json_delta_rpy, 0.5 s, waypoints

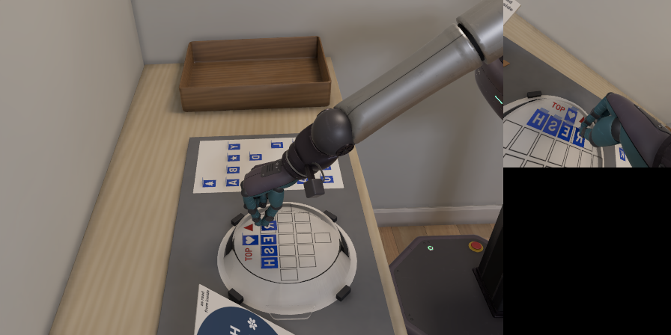R 650 291 84, 7 -1 -100, 99 -12 7, 0, tips 15 39 125, 17 51 125, 7 45 64, -10 42 57, -22 41 52. Base. Camera 636 947 750, 3 -77 -63, -100 0 -4

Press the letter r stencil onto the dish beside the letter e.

{"arm": {"position": {"x": 2.3, "y": 1.1, "z": -9.6}, "rotation": {"roll": 0.0, "pitch": 0.0, "yaw": -1.5}, "thumb": {"thumb_x": 0.5, "thumb_y": 7.6, "thumb_z": -3.1}, "index": {"index_x": 1.0, "index_y": -6.8, "index_z": -2.1}, "middle": {"middle_x": 0.0, "middle_y": 0.0, "middle_z": -0.1}, "ring": {"ring_x": -0.1, "ring_y": 0.1, "ring_z": -0.2}, "little": {"little_x": 0.4, "little_y": 0.0, "little_z": 0.6}}, "base": {"forward": 0.0, "left": -0.1, "turn_left": 0.0}}
